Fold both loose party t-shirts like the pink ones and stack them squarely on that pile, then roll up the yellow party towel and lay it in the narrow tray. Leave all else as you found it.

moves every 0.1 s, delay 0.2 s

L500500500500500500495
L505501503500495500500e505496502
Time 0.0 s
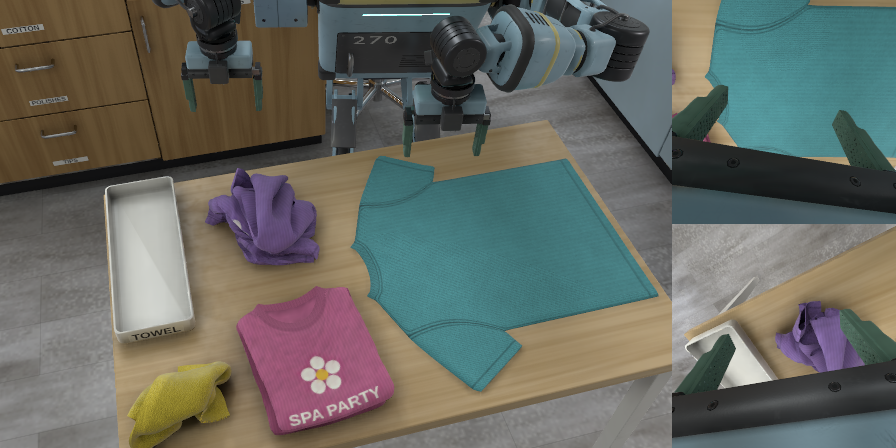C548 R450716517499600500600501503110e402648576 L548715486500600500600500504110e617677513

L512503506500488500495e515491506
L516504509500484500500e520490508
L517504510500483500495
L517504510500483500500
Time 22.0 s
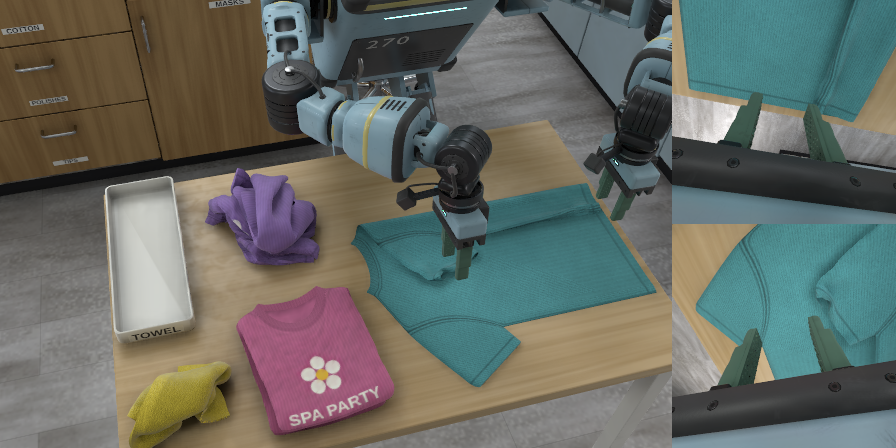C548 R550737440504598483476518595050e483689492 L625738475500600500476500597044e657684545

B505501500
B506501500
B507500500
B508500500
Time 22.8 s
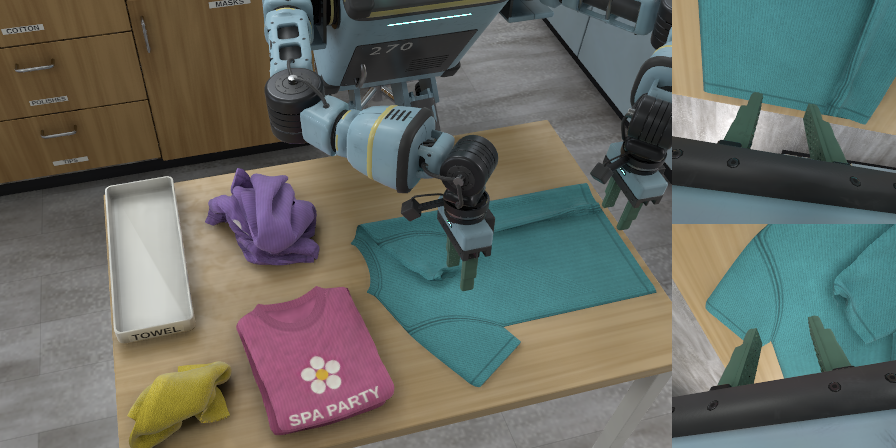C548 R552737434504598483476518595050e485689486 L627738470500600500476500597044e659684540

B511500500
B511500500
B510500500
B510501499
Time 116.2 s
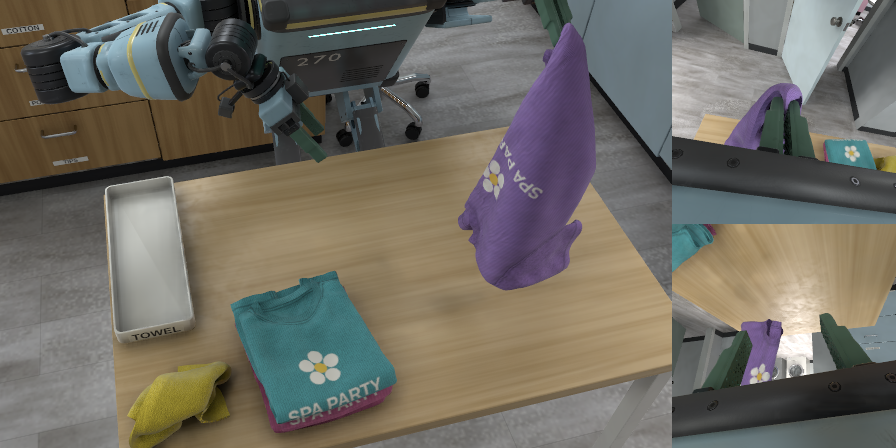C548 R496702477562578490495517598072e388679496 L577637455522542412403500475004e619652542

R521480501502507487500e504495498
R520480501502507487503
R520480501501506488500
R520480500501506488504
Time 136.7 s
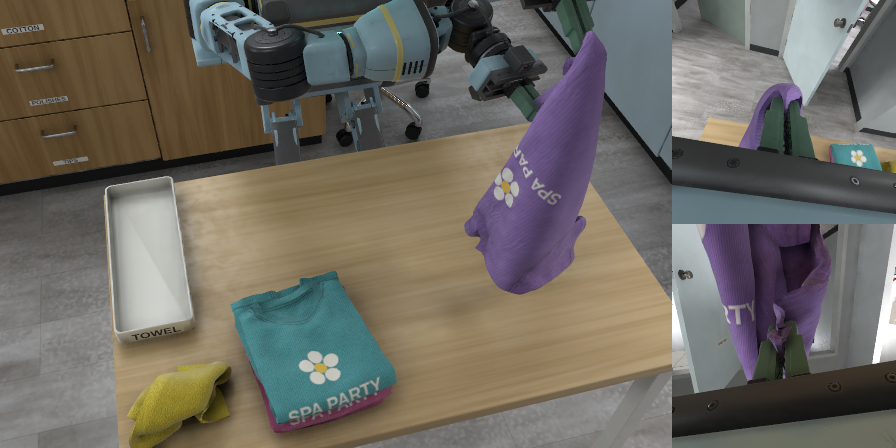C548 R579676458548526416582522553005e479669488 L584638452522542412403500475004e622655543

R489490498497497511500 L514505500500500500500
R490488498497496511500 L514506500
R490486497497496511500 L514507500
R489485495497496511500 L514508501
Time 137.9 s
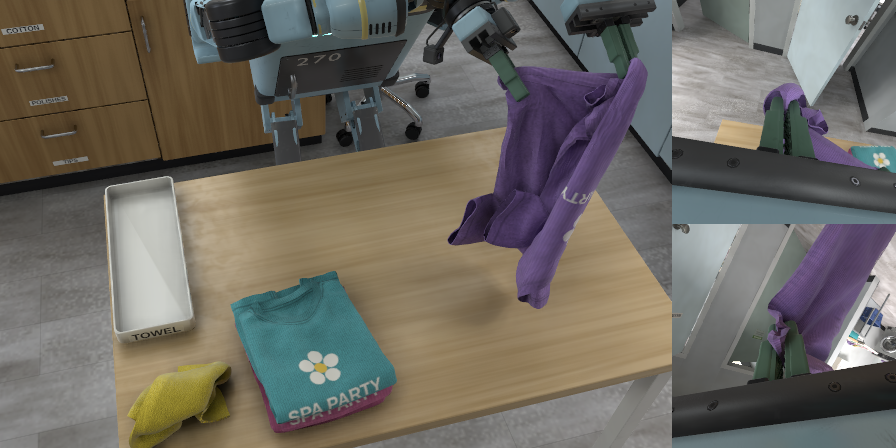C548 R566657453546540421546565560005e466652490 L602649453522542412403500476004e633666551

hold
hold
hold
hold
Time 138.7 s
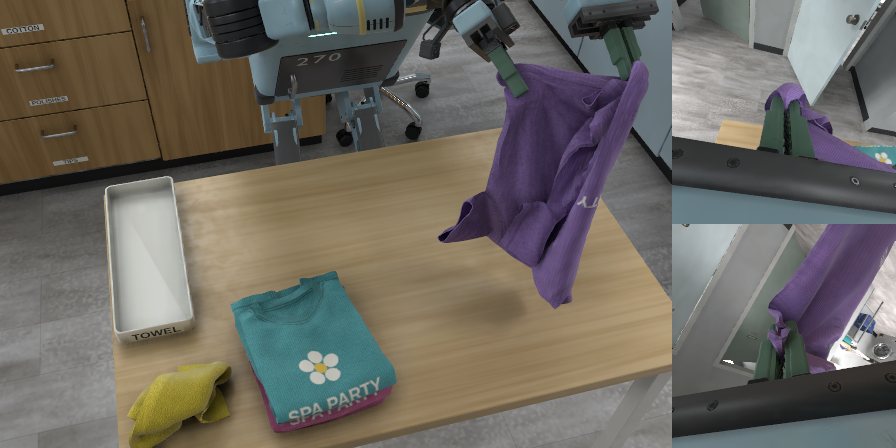C548 R565657453546540421544567560005e466652490 L603649453521542412403500476004e633666552

hold
hold
hold
hold
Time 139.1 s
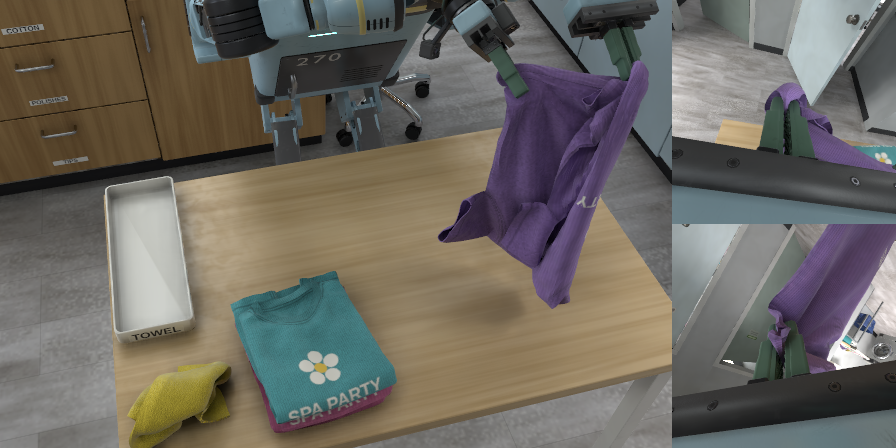C548 R565657453546540421544567560005e466652490 L603649453521542412403500476004e633666552

hold
hold
hold
hold
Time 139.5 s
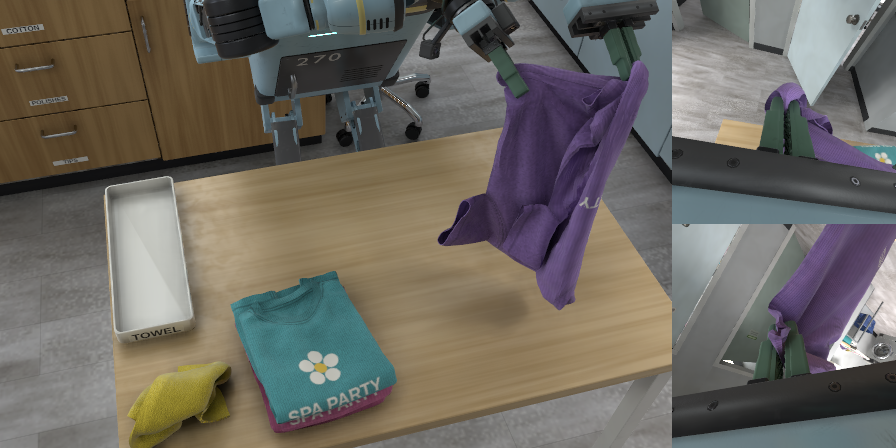C548 R565657453546540421544567560005e466652490 L603649453521542412403500476004e633666552

hold
hold
hold
hold
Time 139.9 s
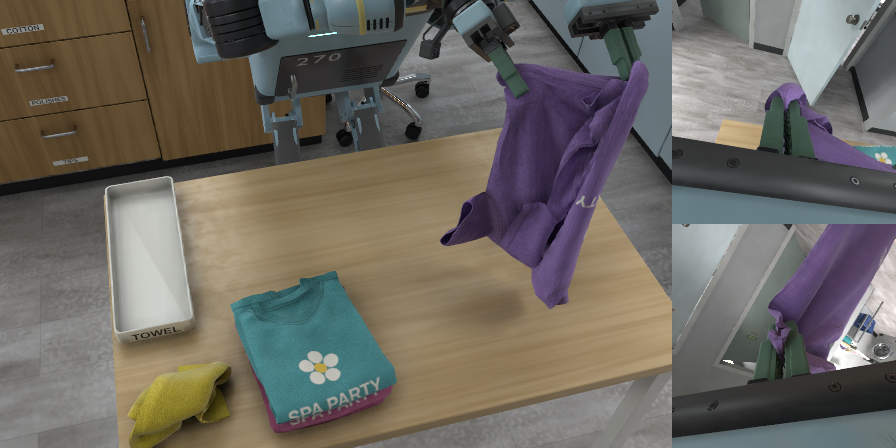C548 R565657453546540421544567560005e466652490 L603649453521542412403500476004e633666552

hold
hold
hold
hold
hold
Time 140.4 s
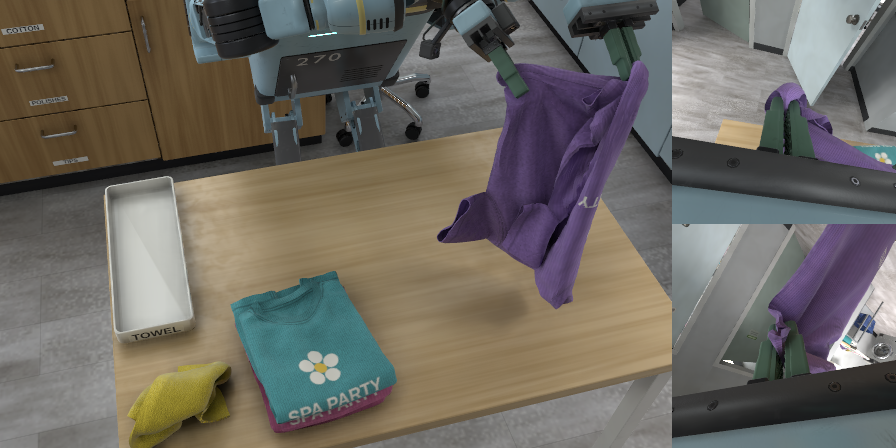C548 R565657453546540421544567560005e466652490 L603649453521542412403500476004e633666552

hold
hold
hold
hold
hold
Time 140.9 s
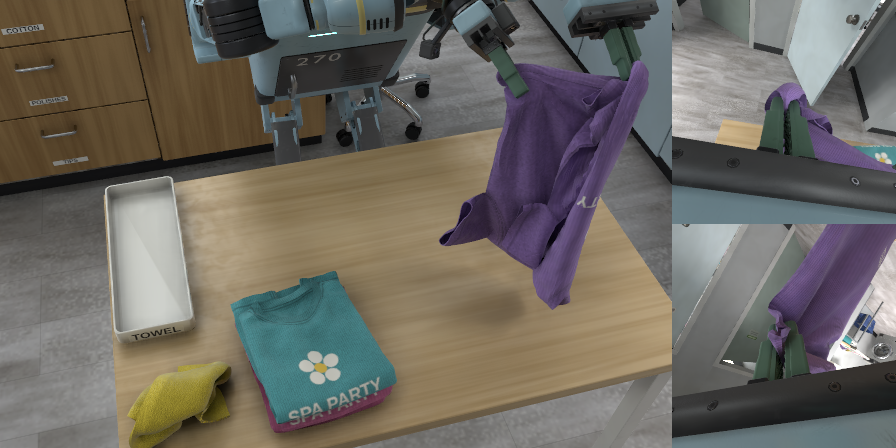C548 R565657453546540421544567560005e466652490 L603649453521542412403500476004e633666552

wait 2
L501501500500500500516
L501501500500500500536
L501501500
hold
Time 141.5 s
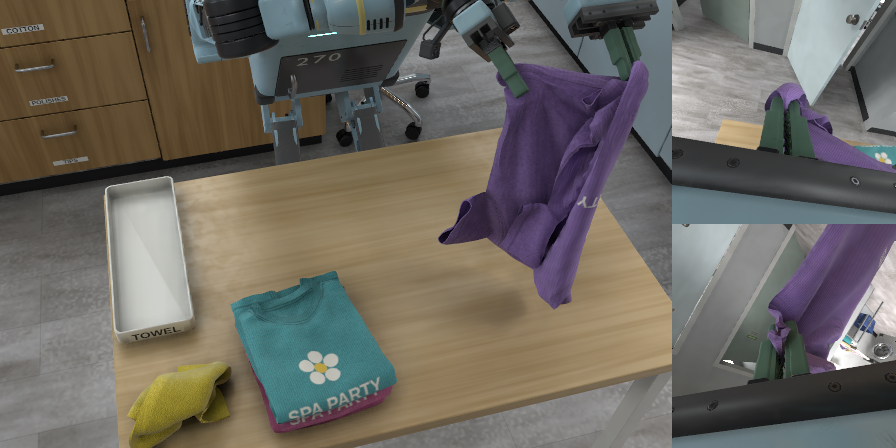C548 R565657453546540421544567560005e466652490 L603649453521542412403500476007e633666552

L499501500
L500500501500500500507
R499497499 L502500505
R499494497 L505499511500500500507
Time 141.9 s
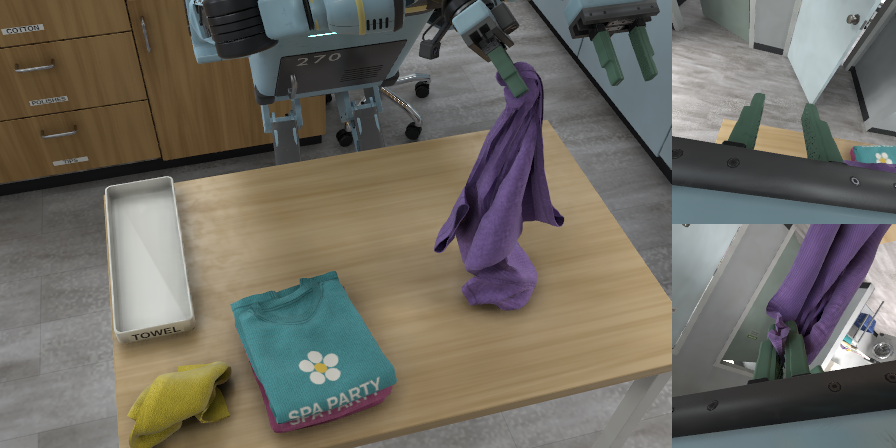C548 R565657453546540421545567560005e465652490 L603650453521542412403500476040e634666552

R498490495 L508499519
R498487494 L509499523500500500506
R497486493 L508499522
R497487493 L506500518500500500504e507500517
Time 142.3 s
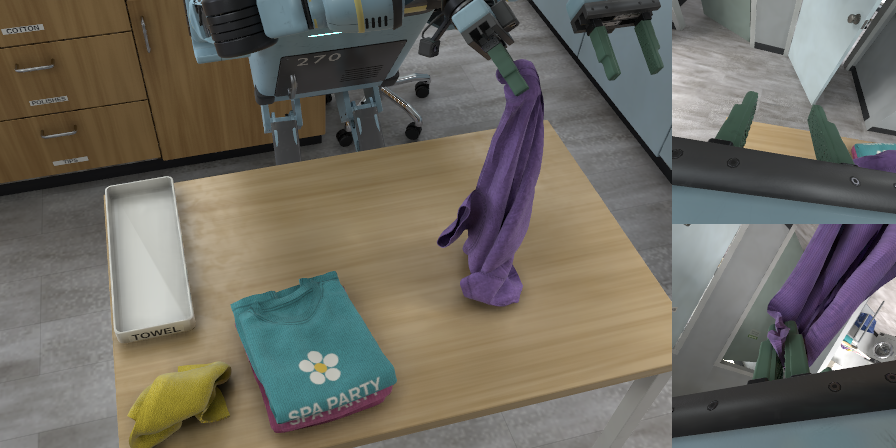C548 R565654451546540421545567560005e465651490 L605650458521542412403500476054e636667555

R496487493498500503500 L502501511499503500500
R496487493497499506500 L498502506497507500504
R497487493496498507500 L496505504496508500500
R497487492496499506500 L495508504496508500504
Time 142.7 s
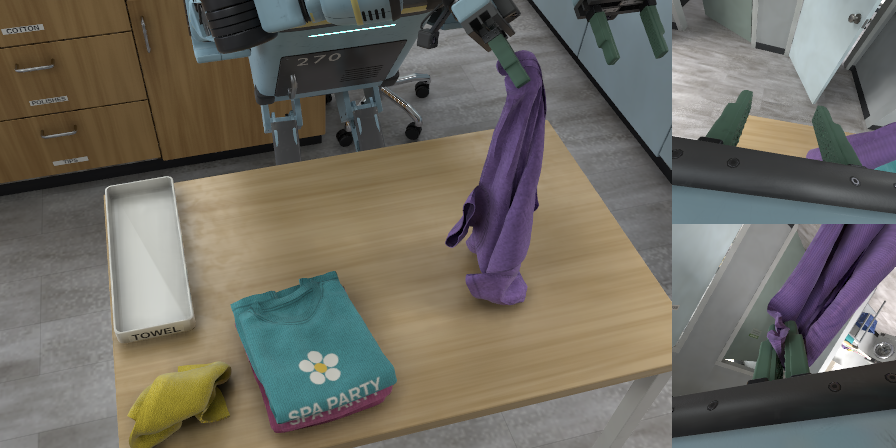C548 R563649448545540420543568559005e465650491 L607649465520541411402500478064e639668563

R496487492496499506500e501492506 L493511503497508500500
R496487492496498507500 L492512503496508500503
R495487492496498507500e503497503 L491514503496508500500
R496487492497499507500e506502501 L491516503496508500504
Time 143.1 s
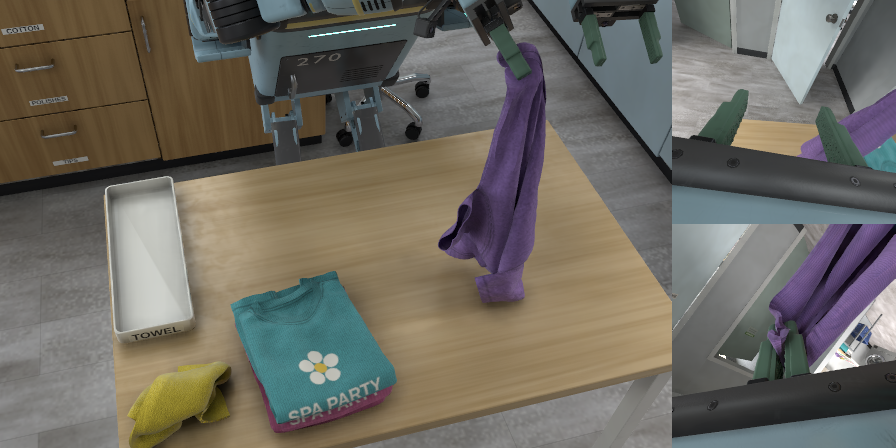C548 R561642445543540419534576556005e466646494 L604653467508536407400499491075e643675569

R496488491497499507500 L490518502496508501500
R496488491496499507500 L490519502496508501504
R495488492496498506500 L489519502497508500500
R496488493496498506500 L488519501497508500503
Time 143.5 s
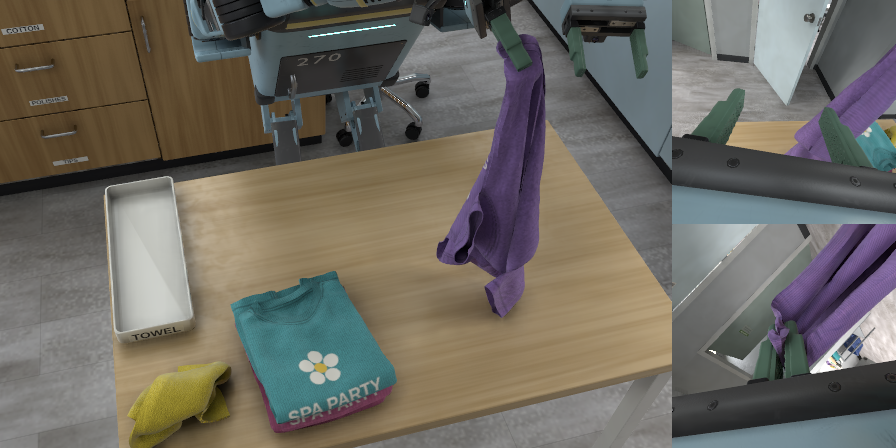C548 R560637441540541418524582553005e468646495 L600661468496530405400498503083e645680575

R496489493496499507500 L488519501496508500500
R497490493497499506500 L488518501496508500500
R498494496498499504500e505504499 L493511501498505500500
Re506512494
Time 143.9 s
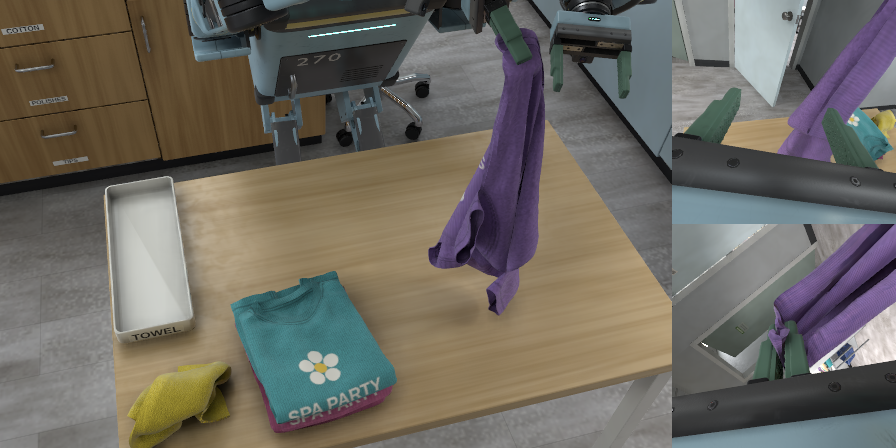C548 R558632438538540417515586549005e469644496 L596668469486525404401499514086e646684578

R500500499e507514493
Re507514494
Re508514495
Re508515495 L500500500
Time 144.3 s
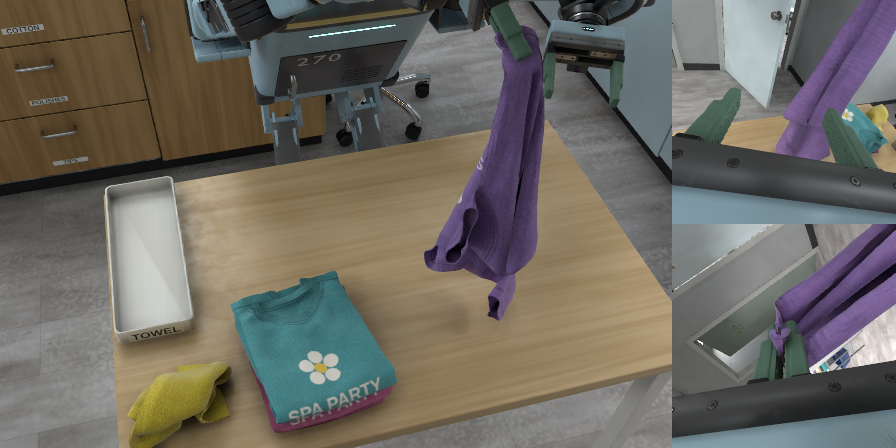C548 R557631437538541417512587548005e472649494 L594671469482523404402499518086e646685579

R499498499499500501500e507511497 L497502500499502500504
R497494497497499503500e505501500 L492509500497505500500
R497494496497499504500 L491512501497505500500
R498496497 L495507501499503500500
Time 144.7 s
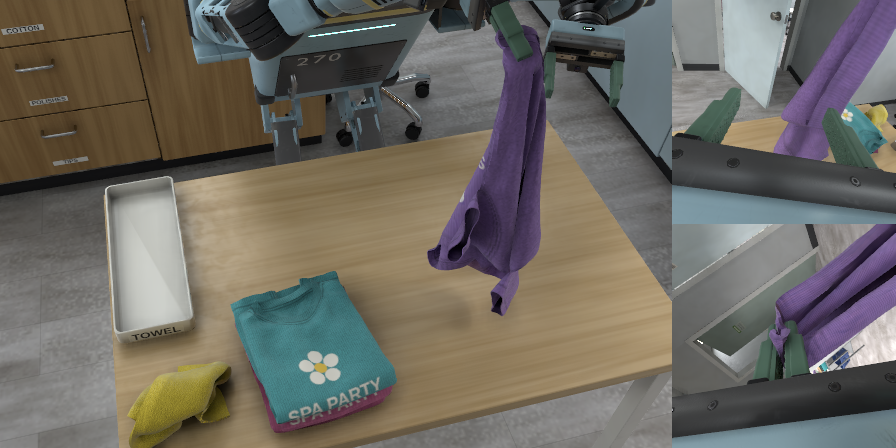C548 R557631437537540417510588547005e475653493 L593672469480522405402499520090e647686580

R500498499500500501500 L498502500
hold
hold
hold
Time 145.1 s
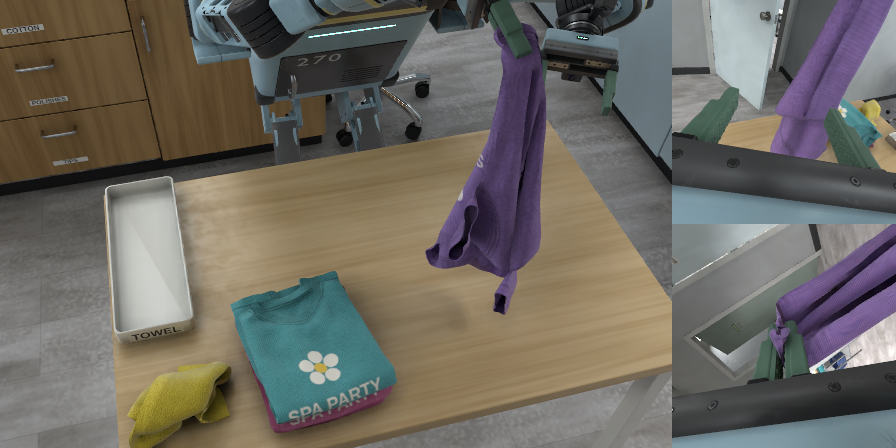C548 R557629435536540416507589546005e475652494 L591674469476521405403500524090e647687580

hold
hold
hold
R501501500
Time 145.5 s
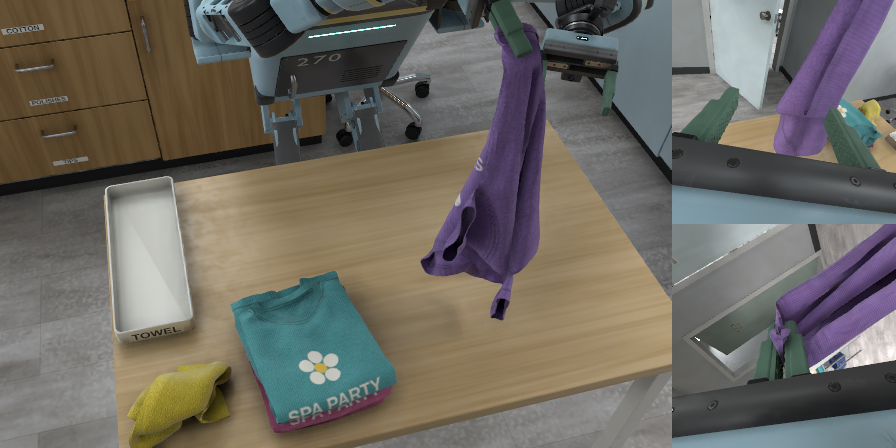C548 R557629436536540416507589546005e475652494 L591674469476521405403500524090e647687580

hold
hold
hold
hold
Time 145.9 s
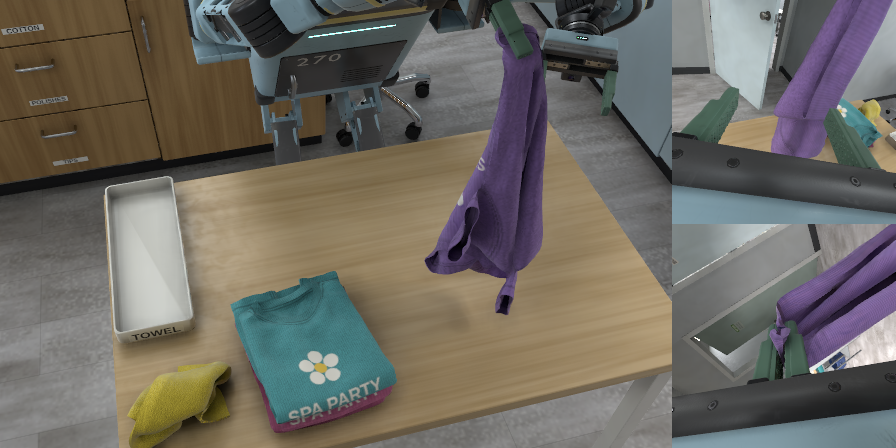C548 R557629435536540416507589546005e476652494 L591674469476521405403500524090e647687580

hold
hold
hold
hold
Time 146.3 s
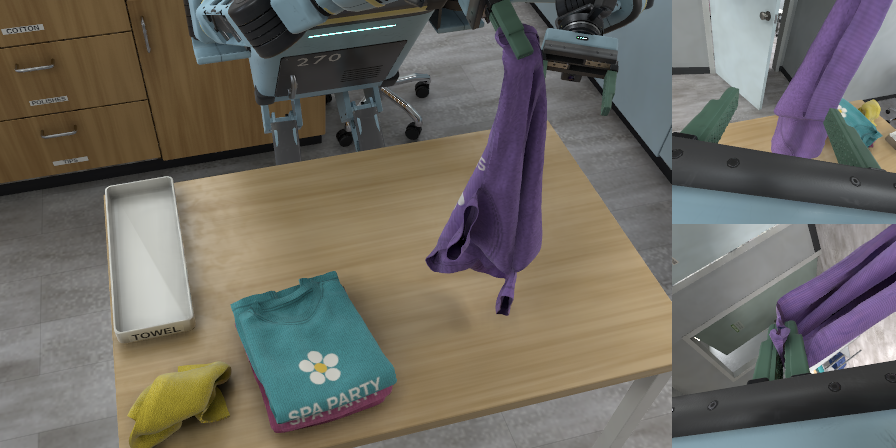C548 R557629435536540416507589546005e476652494 L591674469476521405403500524090e647687580

hold
hold
hold
hold
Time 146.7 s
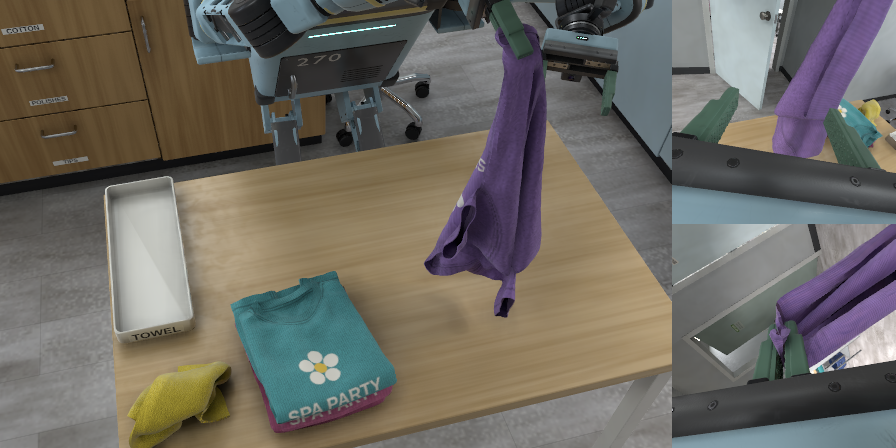C548 R557629436536540416507589546005e476652494 L591674469476521405403500524090e647687580

hold
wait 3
L500506498497506502500
L501513496494511504497
L503517495494512505500
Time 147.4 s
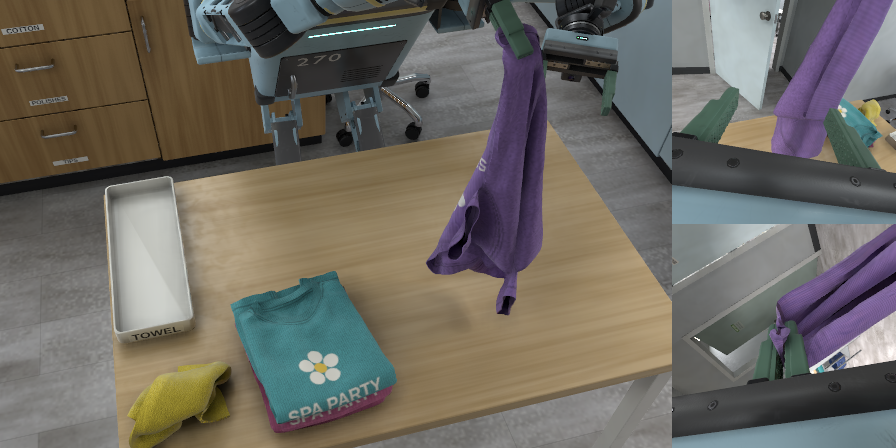C548 R557629436536540416507589546005e476652494 L591674469475520405403500525090e647687580

L503517495494512505500
L501515496495510504500
L502511497496507503500
L502509497497505502500
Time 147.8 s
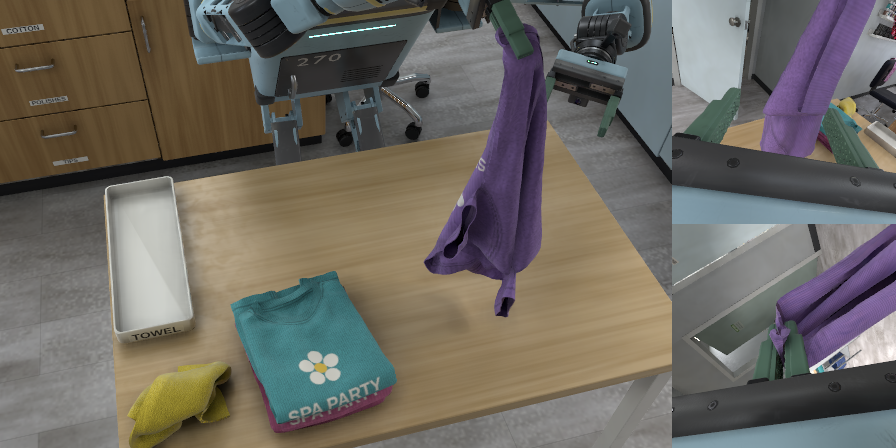C548 R557629435536540416507589546005e476652494 L592682466456509411410496544087e647691585

L502510497498505501500
L502510497497505501500
L502512496497506502500
L502513496497507502500e498523494
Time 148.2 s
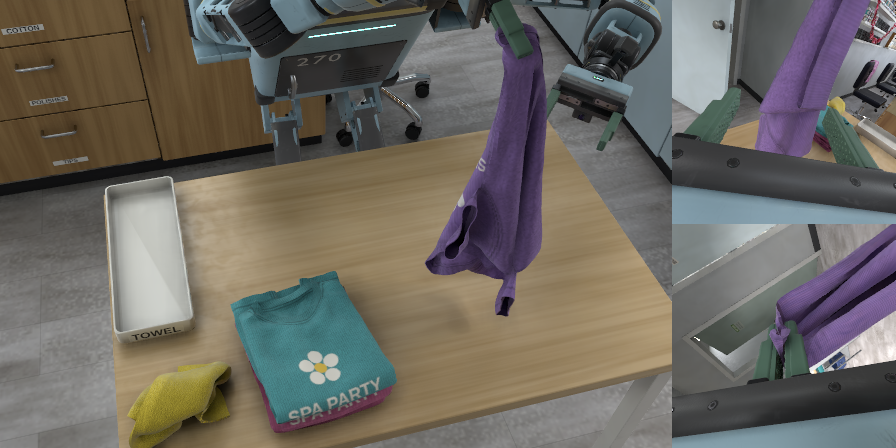C548 R557629436536540416507589546005e476652494 L593687465449504414414496551087e647695584

L503514496496507503497e497523494
L503516496494509504500e494532491
L503521495494511504500
R500500500 L505523494494512504500
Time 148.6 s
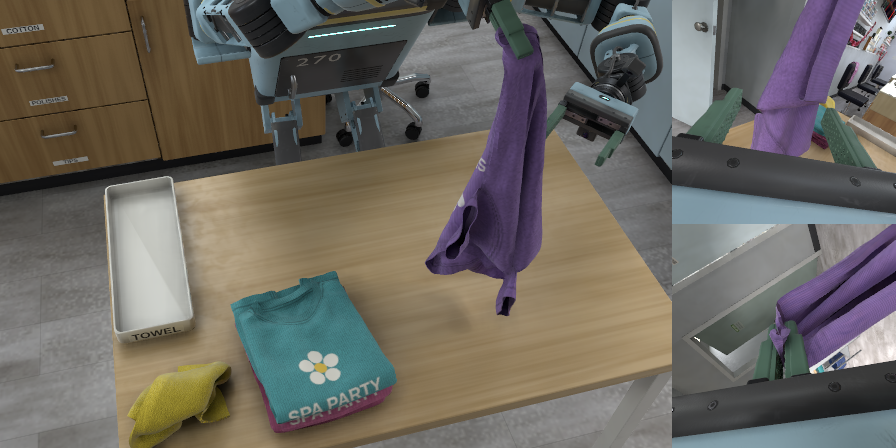C548 R557629436536540416507589546005e476652494 L594692464441498419419495559084e646702582

L505522494493512505500
L504521495493512505500
L504520496493512505496
L504518497493513504500
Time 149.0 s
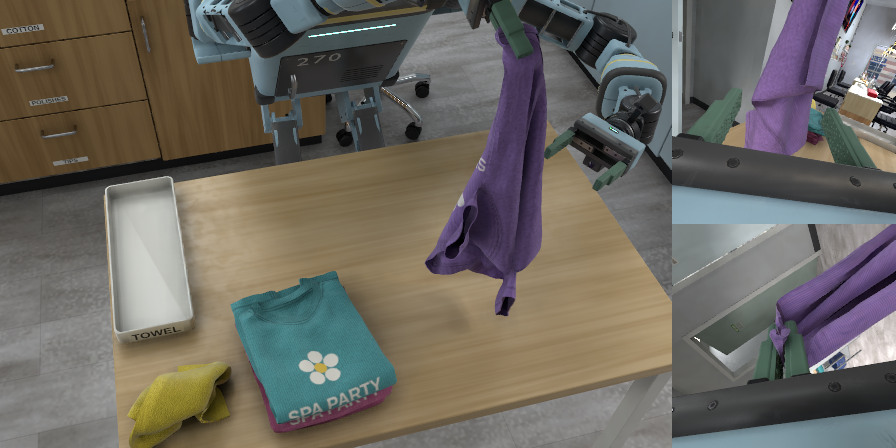C548 R557629436536540416507589546005e475652494 L596702461428486432432496573084e642718576

L502516497494512504500
L501509498496508503500
hold
hold
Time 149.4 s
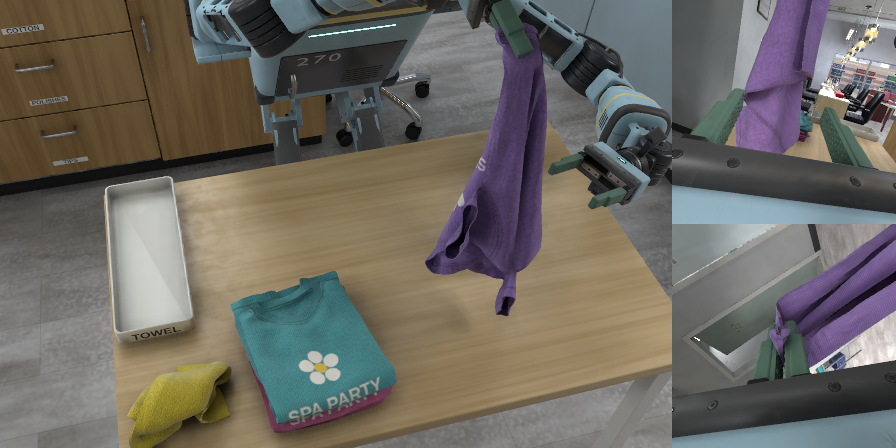C548 R557629436536540416507589546005e475652494 L597709460419475447446500584080e635728566

hold
hold
hold
hold
hold
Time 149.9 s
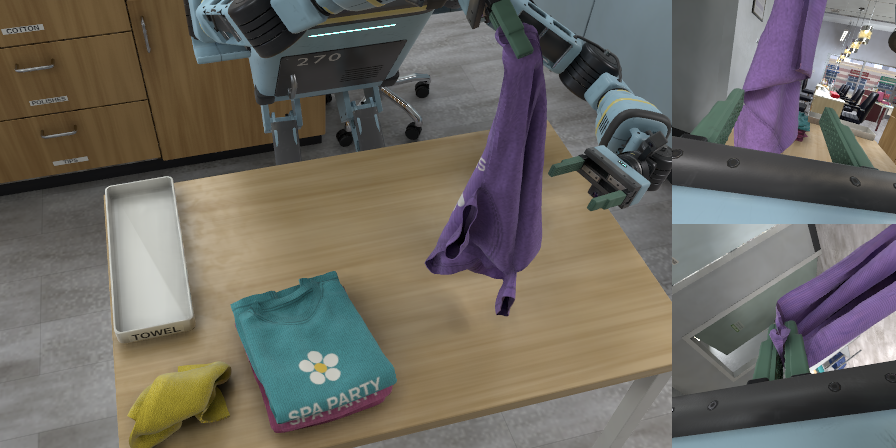C548 R557629436536540416507589546005e475652494 L597709460418475449447500585080e634729565

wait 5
L496496498501505497493
L492492495502510494486
L489489492502511493500
L488488491502511493493
L488486491502511493500
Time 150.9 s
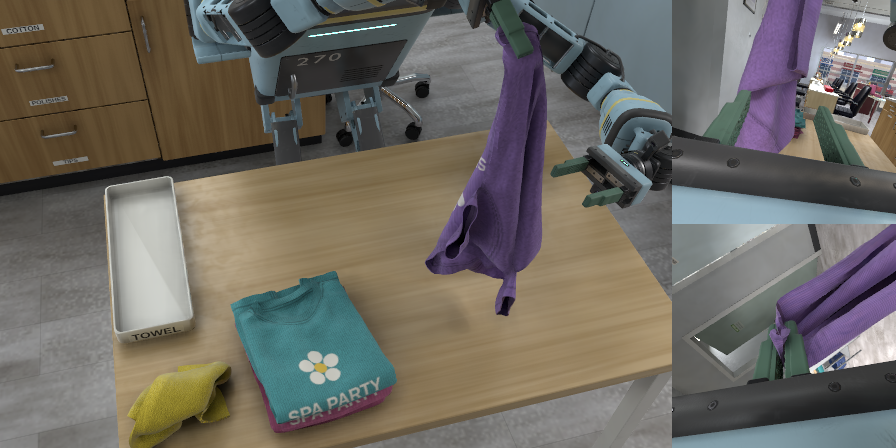C548 R557629436536540416507589546005e475652494 L596708459413479454453501588066e634726560

L488486491502511492493
L487486490502511492500
L487486490502511493493
L488486491502511493500
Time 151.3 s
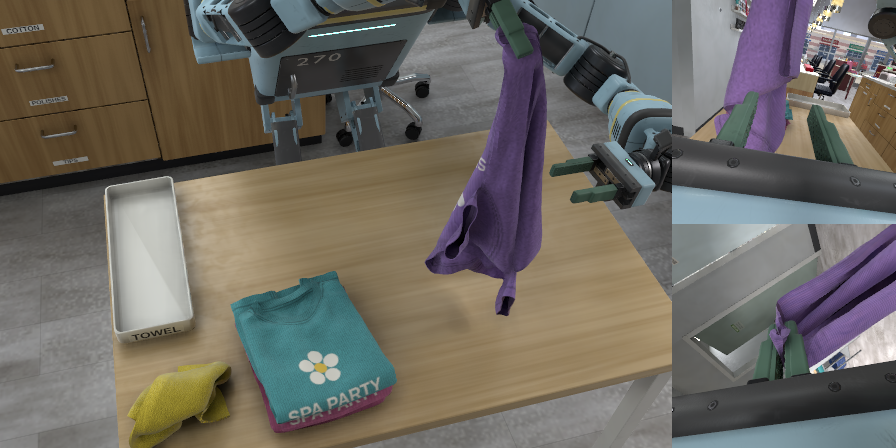C548 R557629436536540416507589546005e476652494 L590701454405492471471502596052e629716544

L489487491502511493493
L490489492502510493500
L492491494502510493500
L495494497
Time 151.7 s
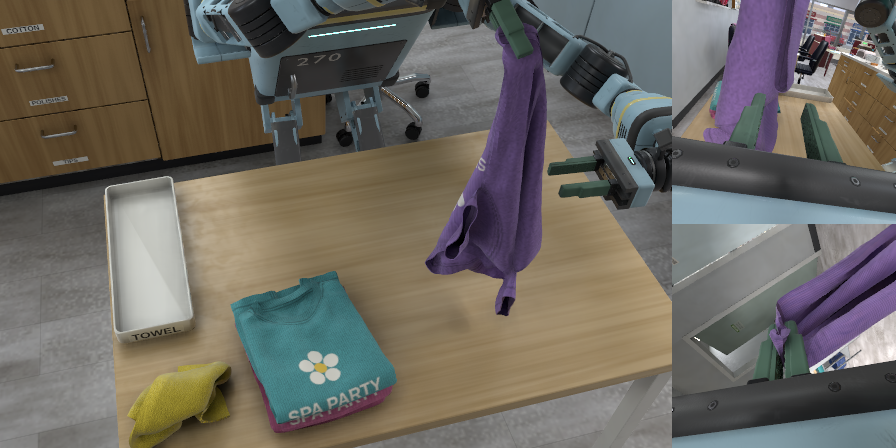C548 R557629436536540416507589546005e476652494 L585695450401502488488501599038e620705530

L498498500500502498500
hold
L501500500500500500500
hold
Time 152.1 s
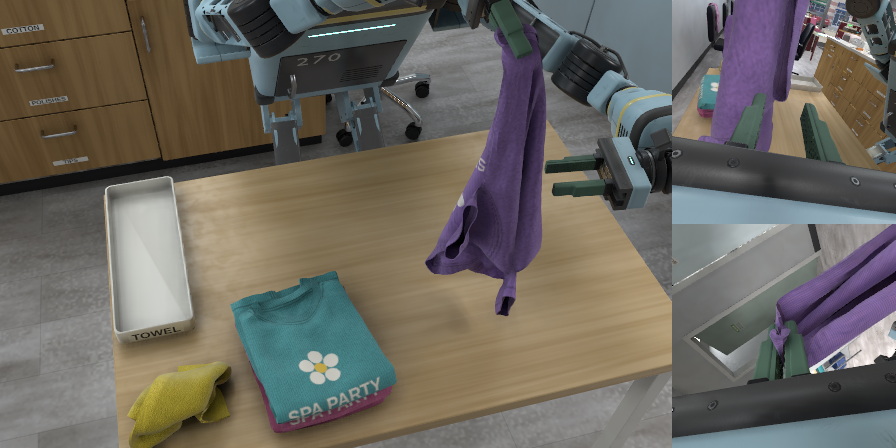C548 R557629436536540416507589546005e475652494 L583693450400508495495500600038e616700525

hold
hold
hold
hold
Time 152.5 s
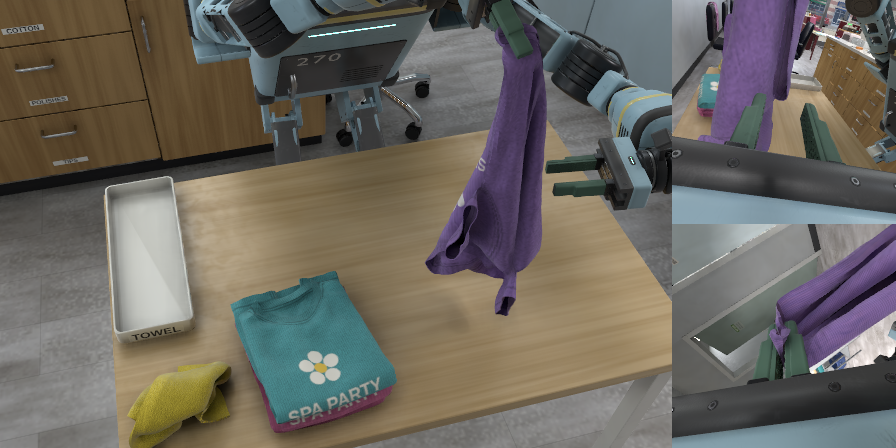C548 R557629436536540416507589546005e475652494 L583694449400508495495500600038e616700525

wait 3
L494501499500500500503
L487501497500500500504
L483502497
L482502497
L482502498
